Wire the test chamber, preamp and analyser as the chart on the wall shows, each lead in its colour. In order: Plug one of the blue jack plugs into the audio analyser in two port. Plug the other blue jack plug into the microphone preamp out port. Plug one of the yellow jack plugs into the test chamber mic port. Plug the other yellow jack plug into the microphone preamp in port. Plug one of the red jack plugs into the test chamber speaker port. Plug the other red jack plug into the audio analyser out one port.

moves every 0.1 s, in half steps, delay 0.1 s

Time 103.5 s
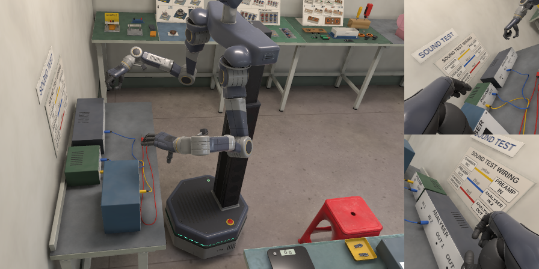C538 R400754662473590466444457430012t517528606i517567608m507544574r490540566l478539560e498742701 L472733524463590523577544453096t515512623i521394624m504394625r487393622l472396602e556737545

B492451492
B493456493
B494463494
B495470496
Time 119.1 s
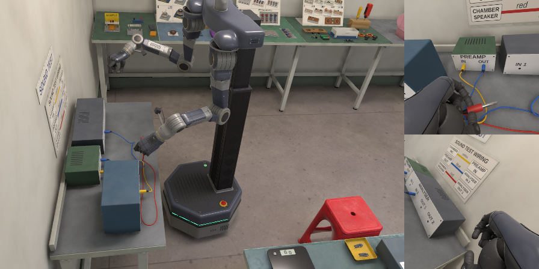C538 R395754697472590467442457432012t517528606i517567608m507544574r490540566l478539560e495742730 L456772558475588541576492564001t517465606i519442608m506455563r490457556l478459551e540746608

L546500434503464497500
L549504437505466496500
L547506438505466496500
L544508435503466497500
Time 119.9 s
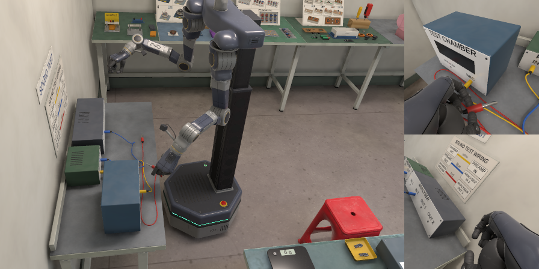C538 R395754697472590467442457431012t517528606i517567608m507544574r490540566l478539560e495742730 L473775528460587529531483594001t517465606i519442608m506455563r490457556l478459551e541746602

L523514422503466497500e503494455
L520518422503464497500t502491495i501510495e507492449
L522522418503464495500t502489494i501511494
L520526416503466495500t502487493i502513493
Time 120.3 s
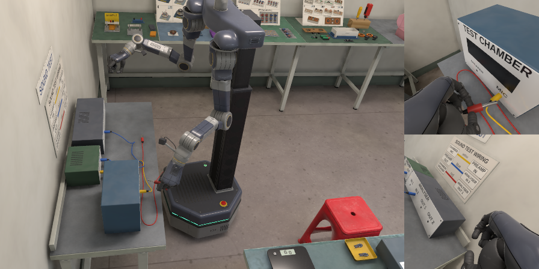C538 R395754697472590467442457431012t517528606i517567608m507544574r490540566l478539560e495742730 L477779512456587521508480598001t518465606i519442608m506455563r490457556l478459551e542745594

L516530418503468497500t502485492i503514492
L511532424502470499500t502483490i503516490
L504530441502476499500t502481489i501517489
L496526459500484497500
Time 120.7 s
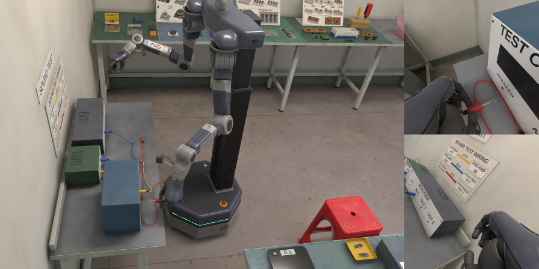C538 R395754697472590467442457431012t517528606i517567608m507544574r490540566l478539560e495742730 L479787492454588513483477596001t518464606i518442608m506455563r490457556l478459551e541740578

L492520478499490498500
L491514492
Lt502484490i503516490
L498500501t501488493i502512493m500500499r500499499l500499499
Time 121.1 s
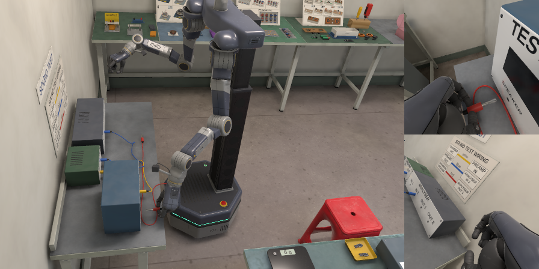C538 R395754697472590467442457431012t517528606i517567608m507544574r490540566l478539560e495742730 L477790489454588511478477595001t518464606i519442608m506455563r490457556l478459551e539739575

Lt501492496i502508496
Li502508496
hold
Lm500500501
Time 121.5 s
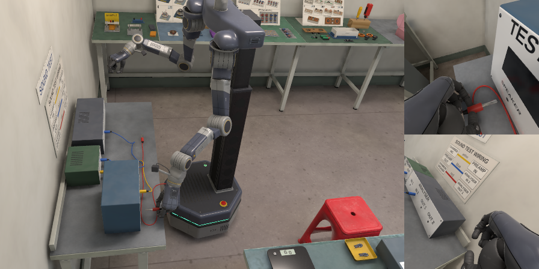C538 R395754697472590467442457431012t517528606i517567608m507544574r490540566l478539560e495742730 L477791489454588510478478595001t518465606i519442608m506455562r490456555l478458550e539739575

L503498503
hold
hold
hold
L498498501
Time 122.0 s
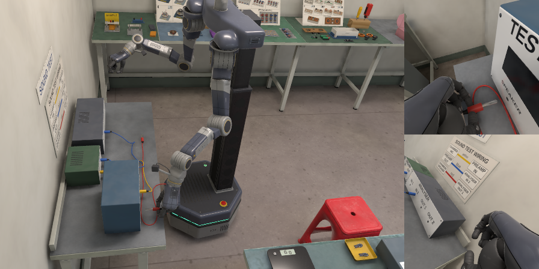C538 R395754697472590467442457431012t517528606i517567608m507544574r490540566l478539560e495742730 L477790489454588510479478595001t518465606i519442608m506455563r490456555l478458550e539739575

L496498501502502499500
L493498501
L493498501500500497500
L493500501500500497500
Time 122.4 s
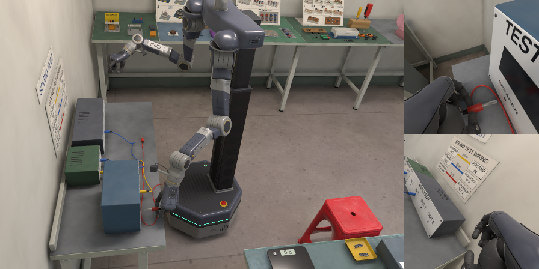C538 R395754697472590467442457431012t517528606i517567608m507544574r490540566l478539560e495742730 L476790489455589511479477595001t518465606i519442608m506455563r490456555l478458550e539739574

L493498501499502498500
L492498499499502498500
L492498499500502497500
L493498501
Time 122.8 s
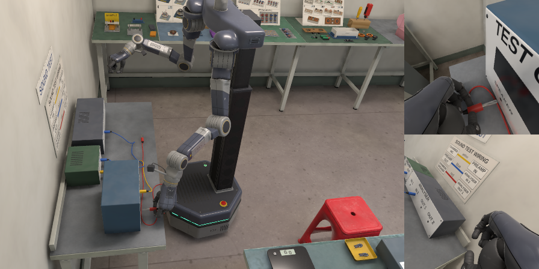C538 R395754697472590467442457431012t517528606i517567608m507544574r490540566l478539560e495742730 L474791489457590512480478595001t518465606i519442608m506455563r490456555l478458550e537738572

L492498499
L492498499
L491496502
L491496502
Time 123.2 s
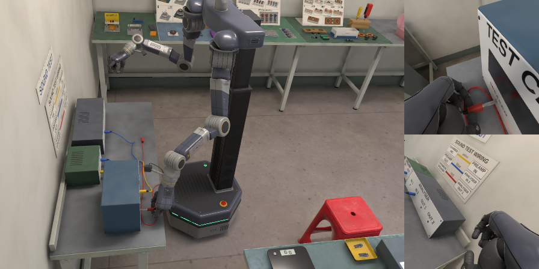C538 R395754697472590467442457431012t517528606i517567608m507544574r490540566l478539560e495742730 L472790489457590512480478595001t518465606i519442608m506455563r490456555l478458550e536737571

L490496501
L490496501t501490495i501509495l501500501e500494487
L492496499t501491496i501508496
L492498499t501489494i501510494
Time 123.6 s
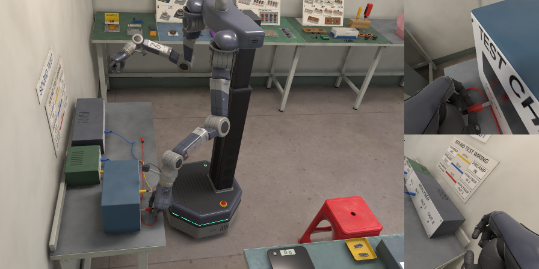C538 R395754697472590467442457431012t517528606i517567608m507544574r490540566l478539560e495742730 L470790488458590512479478595001t518464606i519442608m506455563r490456555l478458551e536736569

L487498500t501488493i502512493
L484498500t502486492i502514492
L484498500t503484491i503515491
L484496500t502483489i501517489
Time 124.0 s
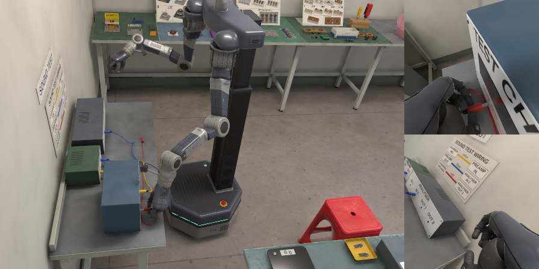C538 R395753697472590467442457431012t517528606i517567608m507544574r490540566l478539560e495742730 L468790488457590512479477595001t518464606i521441608m506455563r490456555l478458551e535736568

L484494500t502482489i501518488
L484496500
L480496501t504482489
L477496501
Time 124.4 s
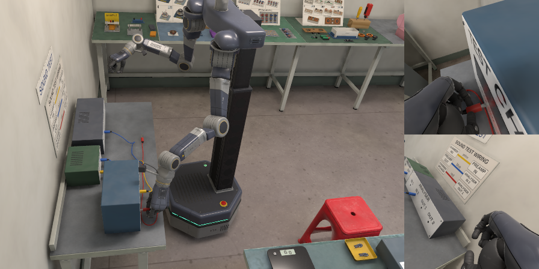C538 R396753697472590467442456431012t517528606i517567608m507544574r490540566l478539560e495742730 L467790487458590512479477595000t516464605i519442608m506455563r490456555l478458551e534735567

L476494500
L476496500
L479494500
L482494500
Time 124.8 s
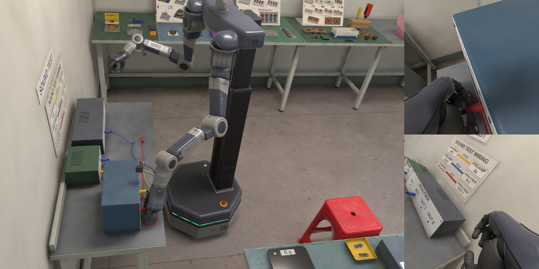C538 R395753697472590467442457431012t517528606i517567608m507544574r490540566l478539560e495742730 L464790487458590512479477595000t516464605i519442608m506455563r490456555l478458551e533734566

hold
L484494500
L489496502
L493496501
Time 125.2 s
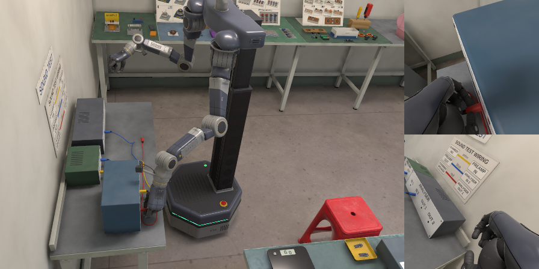C538 R396753697472590467442456431012t517528606i517567608m507544574r490540566l478539560e495742730 L464790487458590512479477595000t515464605i519442608m506455563r490456555l478458551e532734566

L496496501
L500498503
L501498502
L504498502
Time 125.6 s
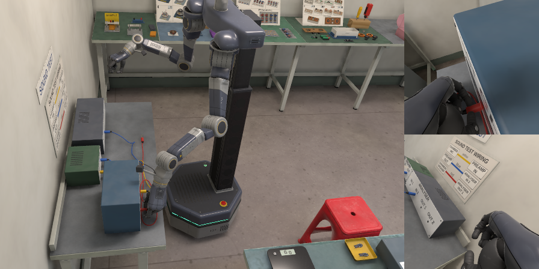C538 R395754697472590467441457432012t517528606i517567608m507544574r490540566l478539560e495742730 L464790487457590512479478595001t516464605i519442608m506455563r490456555l478458551e533735566

L504498502
L504498502t503483490i503517489
Lt502488494i502513493m500500499l500500499
Lt501492496i501508496
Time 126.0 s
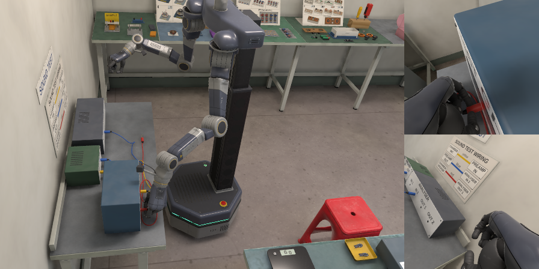C538 R395754697472590467441457432012t517528606i517567608m507544574r490540566l478539560e495742730 L465790487457590512480478595001t517464606i519442608m506455563r490456555l478458551e533735567

hold
L504500502
Lt501495498i501505498
Lt500499500i500501500
Lt500501500i500499500
Lt500503500i499498499
Lt500504500i499497499
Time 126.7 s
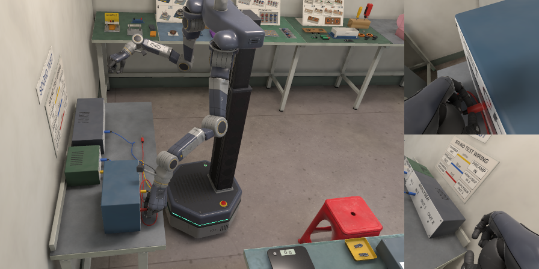C538 R395754697472590467442457431012t517528606i517567608m507544574r490540566l478539560e495742730 L465790487457590512480478595003t517466607i519440608m506455562r490456555l478458550e533735567

Lt500506501i499494500m500501503r500501502l500501501
L501498502t500505501i499494500m500501506r500501504l501502505
Lt500503500i500496500r500502507l500502504
Li500499500m500500506r500501504l501502506
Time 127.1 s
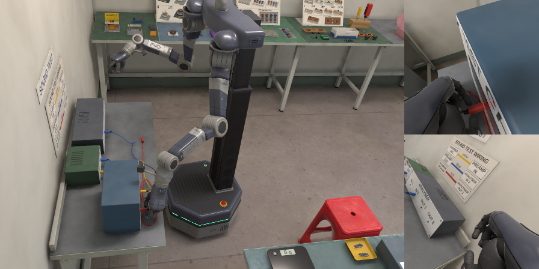C538 R395754697472590467442457431012t517528606i517567608m507544574r490540566l478539560e495742730 L465791487457590512480478595011t517471607i517435608m506456564r490457557l478459551e533735567

Lm500500506r500503504
Lm500500506r500502504l500500503
Ll500500502
Lm500500502l500500502
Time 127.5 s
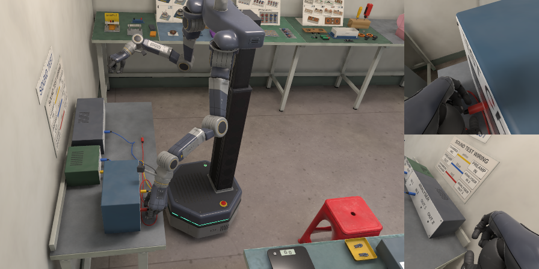C538 R395754697472590467442457431012t517528606i517567608m507544574r490540566l478539560e495742730 L465791487457590512480478595012t517472607i518434608m506456572r490460563l479461557e533735567

Lr500499501
L503494500r500499501
L506484500
L510472505500504500500
